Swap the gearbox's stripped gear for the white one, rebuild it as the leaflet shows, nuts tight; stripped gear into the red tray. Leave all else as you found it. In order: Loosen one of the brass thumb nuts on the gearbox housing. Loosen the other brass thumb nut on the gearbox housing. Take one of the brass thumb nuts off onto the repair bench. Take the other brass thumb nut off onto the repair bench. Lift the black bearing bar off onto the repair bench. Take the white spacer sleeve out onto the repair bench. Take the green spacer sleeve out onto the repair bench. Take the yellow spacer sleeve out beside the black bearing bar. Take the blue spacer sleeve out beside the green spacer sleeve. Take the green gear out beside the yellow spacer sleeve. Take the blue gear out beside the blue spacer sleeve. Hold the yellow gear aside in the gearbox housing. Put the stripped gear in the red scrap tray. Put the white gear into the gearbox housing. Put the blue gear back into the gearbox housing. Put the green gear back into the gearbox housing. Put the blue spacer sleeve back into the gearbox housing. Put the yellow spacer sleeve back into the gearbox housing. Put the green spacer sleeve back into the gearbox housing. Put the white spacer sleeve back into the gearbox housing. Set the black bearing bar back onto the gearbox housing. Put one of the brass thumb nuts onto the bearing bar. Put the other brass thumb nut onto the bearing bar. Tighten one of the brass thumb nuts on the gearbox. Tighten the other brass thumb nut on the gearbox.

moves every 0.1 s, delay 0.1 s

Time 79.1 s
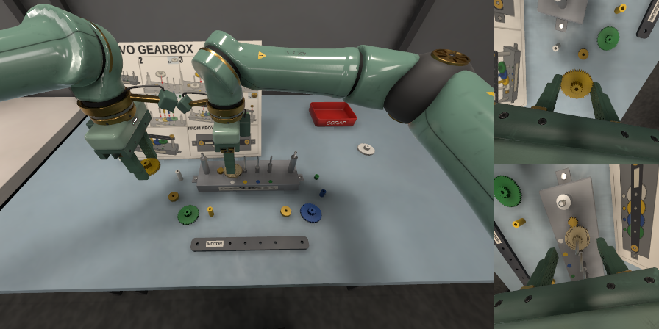C549 R491587326500600500499500600062e562533311 L448577313500600500503500400046e389527272 E492549

R501521500
R500510500
R500503499
L500500500
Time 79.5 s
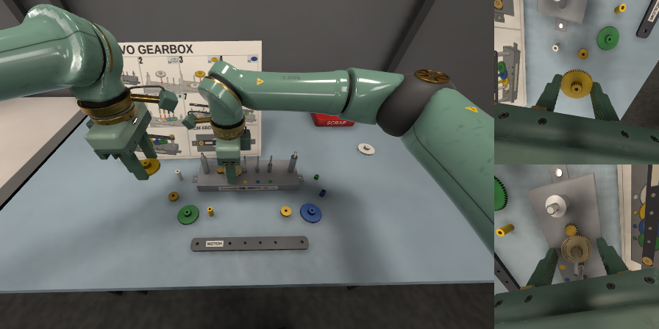C549 R491595326499600500499500600062e562539311 L448576313500600500503500400046e389527272 E492549

hold
hold
R501499499500500500460 L500499499
R501499499500500500460
R500499500500500500460
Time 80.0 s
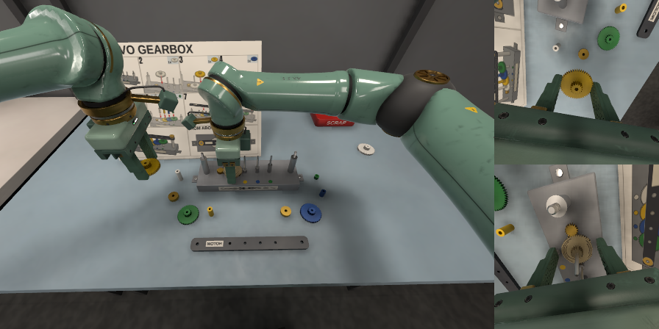C549 R491595326499600500499500600047e562539311 L448577313500600499503499400046e389528272 E492549

R500500500500500500490
R500500499500500500490
R500499499500500500490
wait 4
R500493500
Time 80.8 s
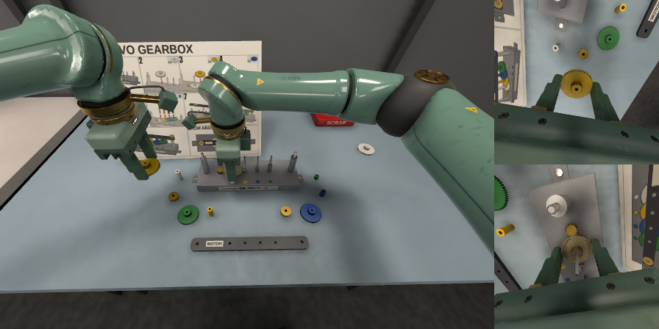C549 R491595326499600500499500600046e562539311 L448577313500600500503500400046e389527272 E492549

R500486500
R500478499
R500472500
R500469500
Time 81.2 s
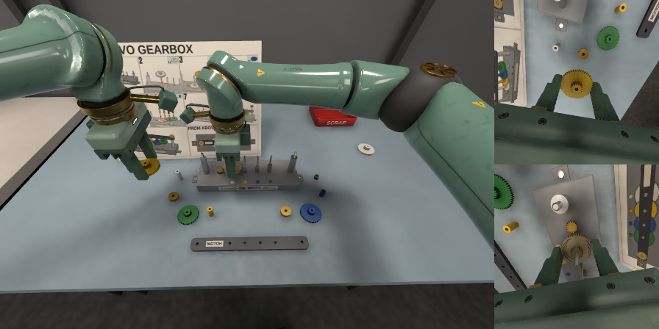C549 R491590326499600500499500600046e562536311 L448577313500600499503499400046e389527272 E492549

R501470500
R506475504
R513483510501499500500
R525492519502495500500
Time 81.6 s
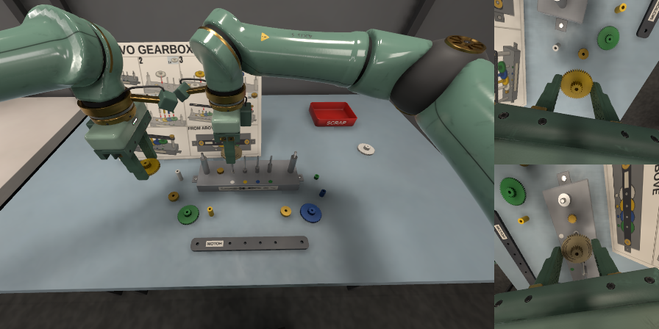C549 R492578327499600500499500600046e563528311 L448577313500600500503500400046e389528272 E492549

R535497527504491499500
R540499531505489499500
R541499532505489499500
R541499533506488498500
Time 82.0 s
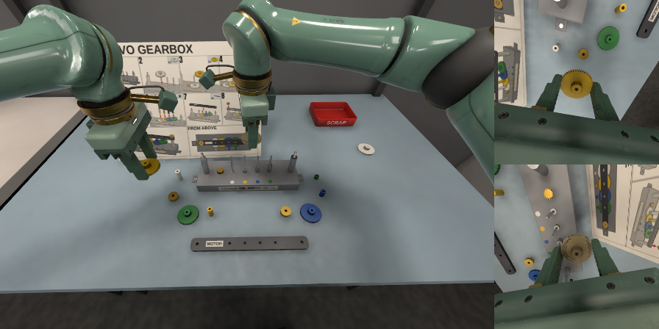C549 R505576337500600505487495599046e573526309 L448577313500600500503500400046e389528272 E492549

R541499533506488498500
R541499533505489498500
R541499533505489498500
R541499532506489497500
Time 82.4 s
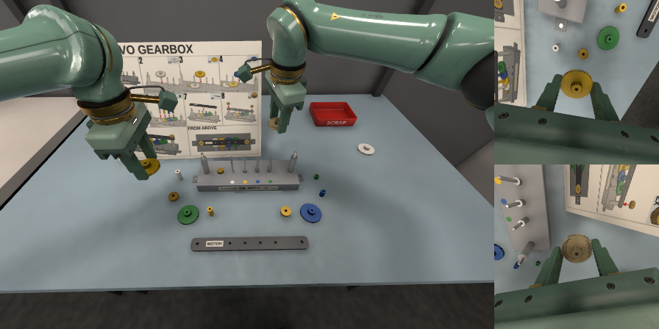C549 R521576350500599512472489595046e584525307 L448577313500600500503500400046e389528272 E492549

R541499532506489497500
R540499532505489497500
R540499532505489497500
R541499532506488497500
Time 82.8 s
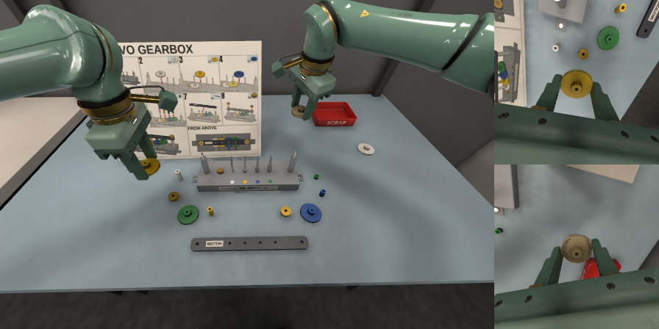C549 R538576364501598519456483588046e591525304 L448577313500600500503500400046e389528272 E492549

R541499533506488496500
R541499533505489496500
R540499532505489496500
R540500532506489496500
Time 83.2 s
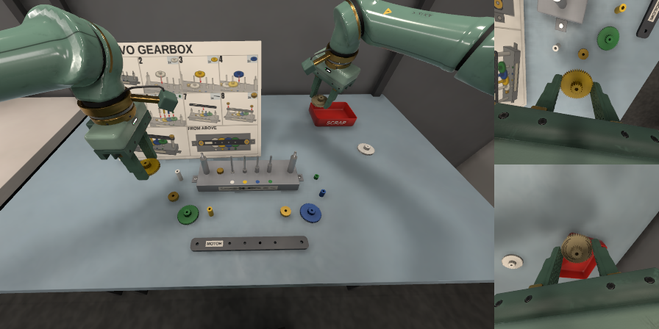C549 R556576379502596526441480578046e593527304 L448577313500600500503500400046e389528272 E492549

R540503532506489496500
R535512529506490495500
R529520524506490495500
R517522515505489495500
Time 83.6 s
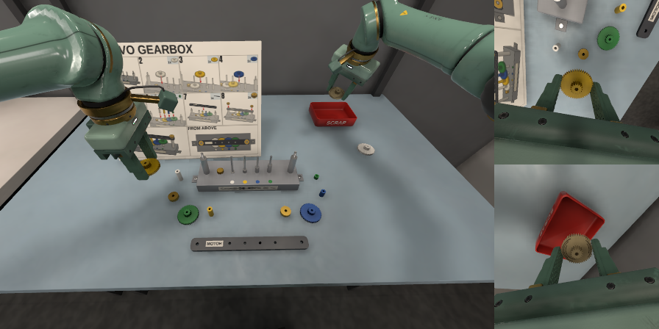C549 R575578394503594534426479564046e591530305 L448577313500600500503500400046e389527272 E492549

R507519507505490495500
R501511502504494497500
hold
hold
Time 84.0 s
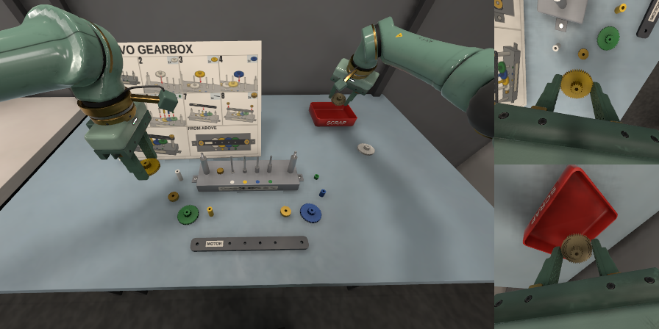C549 R579586398504591541417480552046e593535305 L448577313500600500503499400046e389527272 E492549

hold
R496508496
R493517494
R495525495
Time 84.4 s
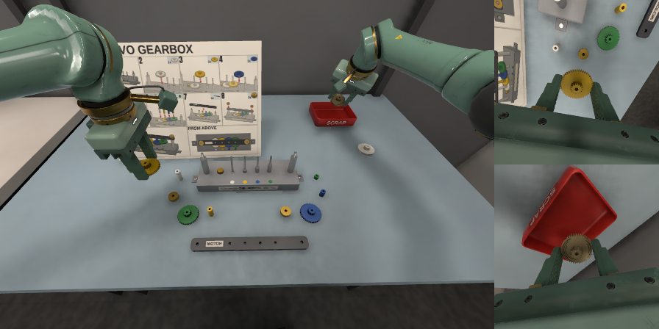C549 R579586398503591541417479552046e593536305 L448577313500600500503500400046e389527272 E492549

R498527498499500500500
R500522499
R500513499
R500505499
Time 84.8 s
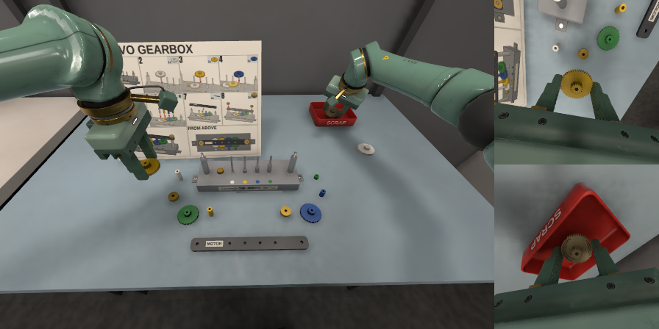C549 R577597397504591540417480552046e593541305 L448577313500600500503500400046e389528272 E492549

R500501499500500500510
hold
hold
hold
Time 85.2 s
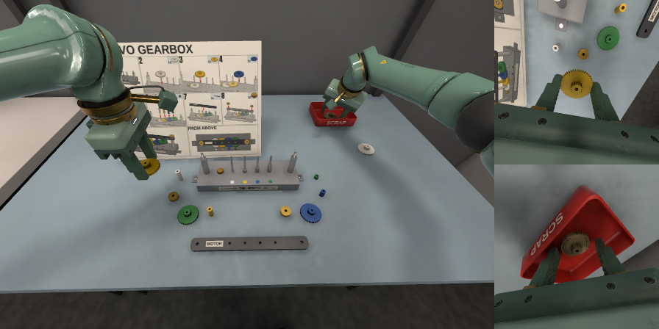C549 R578600397504591540417480552056e593542305 L448577313500600500503500400046e389527272 E492549

hold
hold
R500490500
R500479499
R502467497
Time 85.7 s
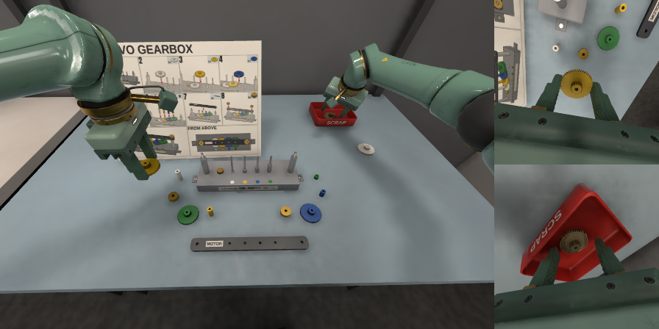C549 R577597397504591540417480552056e593541305 L448577313500600499503499400046e389528272 E492549

R504462492500501501508
R510473476496509504500
R517490461492519508500
R520498453490524510500
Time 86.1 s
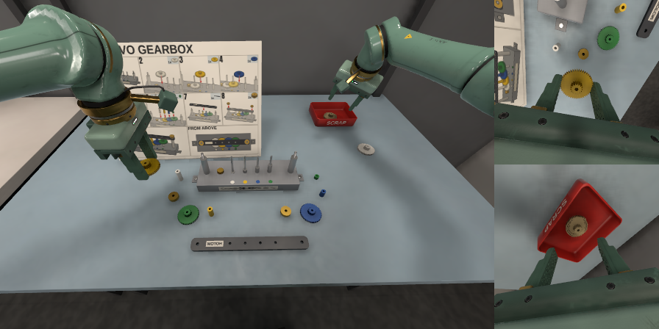C549 R580585392504592539420479557064e599534302 L448577313500600499503499400046e389528272 E492549

R520500452489525510500
R520501451488525508500
R520503452488526507500
R519509455488526506500
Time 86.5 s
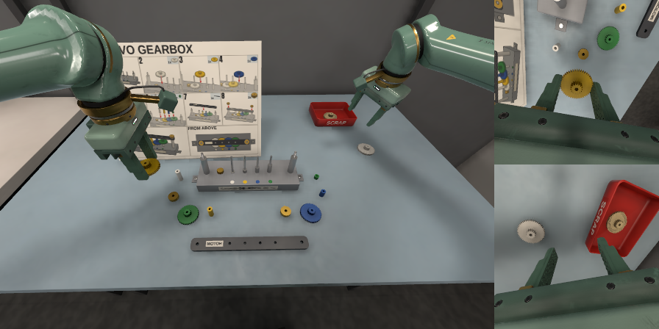C549 R589585370502598522453482586064e613532292 L448577313500600499503499400046e389528272 E492549

R516516460488526505500
R510519473488526504500
R505517485489524503500
R501511494492515501500
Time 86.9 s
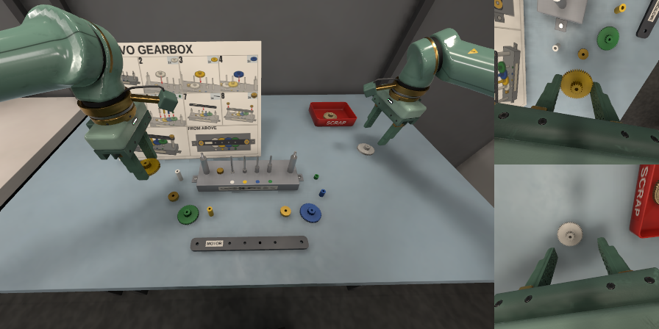C549 R595591357500600506490494599064e620534285 L448577313500600500503500400046e389528272 E492549

R500504498497506500500
hold
hold
R498505498
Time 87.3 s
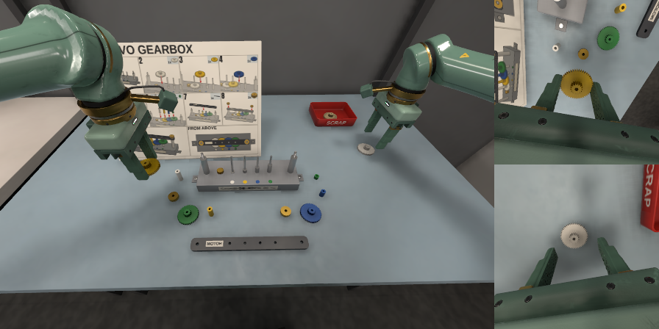C549 R595593356500600501499499600064e619535287 L448577313500600500503500400046e389527272 E492549

R496511497
R496517497
R498519498e499504502
R499517498
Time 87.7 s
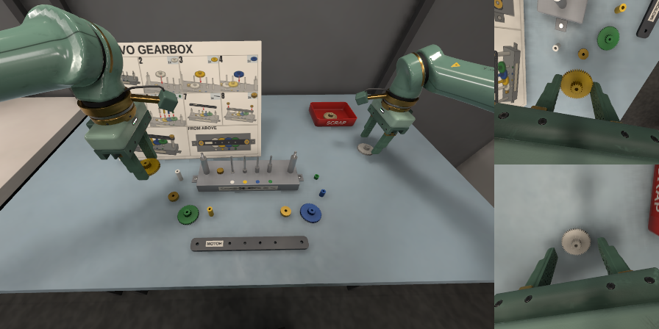C549 R594599355500600501499499600064e619537287 L448577313500600500503500400046e389527272 E492549

R500511499
R500506499
hold
hold
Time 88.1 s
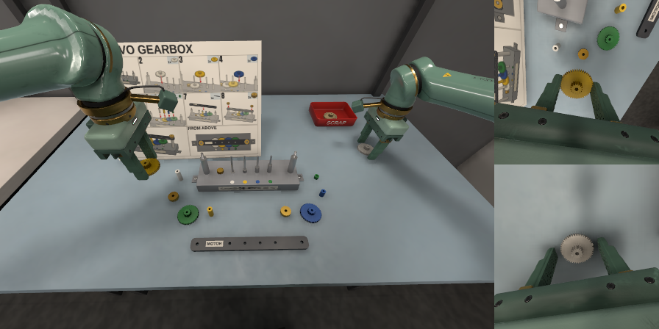C549 R594603355500600501499499600064e618539287 L448576313500600500503500400046e389527272 E492549

R500499499500500500460
R500499499500500500460
R500499500500500500460
R500499500500500500490
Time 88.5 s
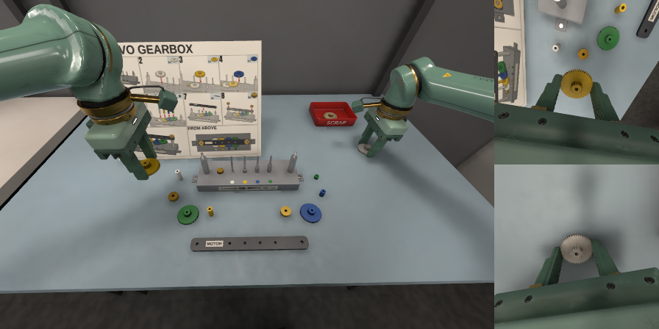C549 R593603355500600501499499600046e619539287 L448577313500600500503500400046e389527272 E492549

R500499499500500500490
R500499499500500500490
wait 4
R500490500
R500479500
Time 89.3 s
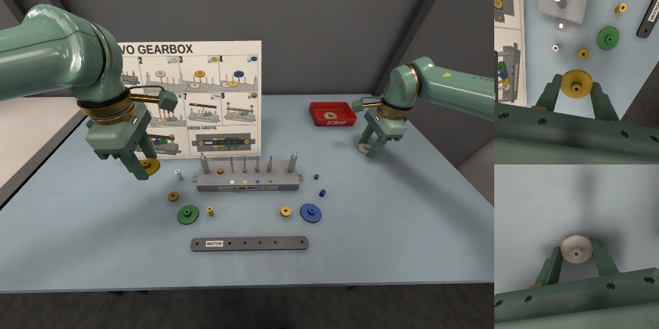C549 R594603355500600500499500600046e618538287 L448577313500600500503500400046e389527272 E492549

R500466500
R499456499
R493452497
R484455495
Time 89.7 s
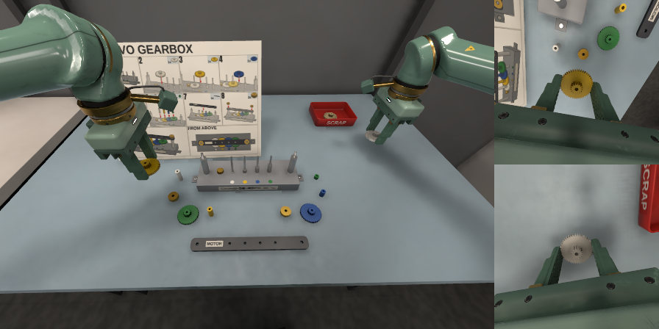C549 R593590355499600501499499600046e619533286 L448577313500600499503499400046e389527272 E492549

R470468492
R457483488
R451494486
R449497486
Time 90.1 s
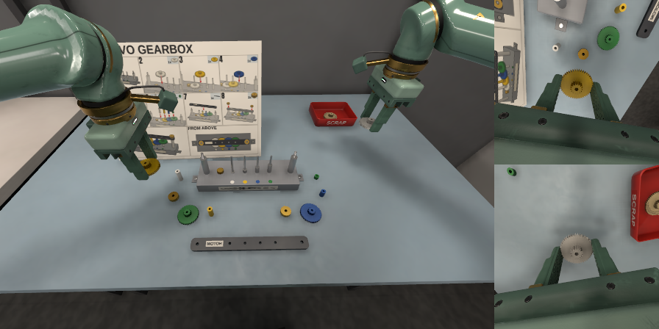C549 R579576351500600501499499600046e617527288 L448577313500600499503499400046e389527272 E492549

R450499485
R449500485
R449500486
R449499486
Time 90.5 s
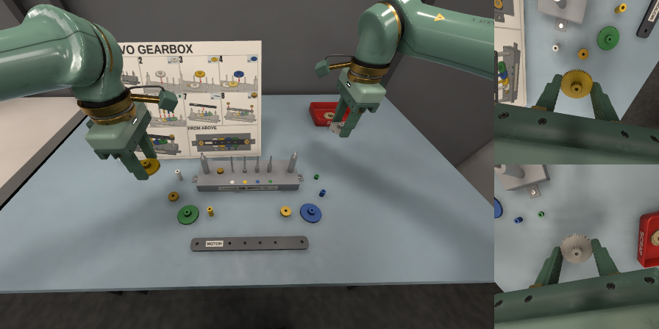C549 R560576345500600501499499600046e610527293 L448577313500600499503499400046e389527272 E492549

R450500485e477497515
R450499485
R450499485
R449499485
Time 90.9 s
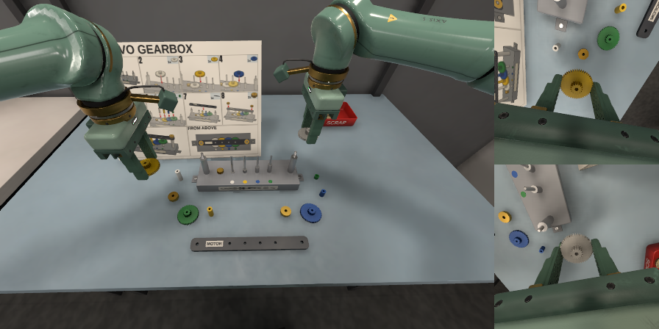C549 R536576338500600501499499600046e599526300 L448576313500600499503499400046e389527272 E492549

R450500486
R450500486
R450500486
R450499486
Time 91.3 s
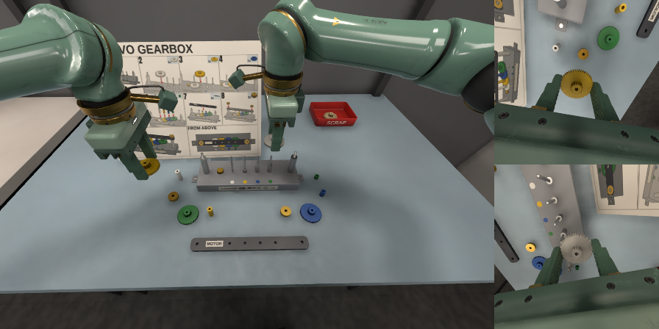C549 R514576332500600500499500600046e584526307 L448576313500600499503499400046e389527272 E492549

R451499485
R455501486
R469506491
R483510495
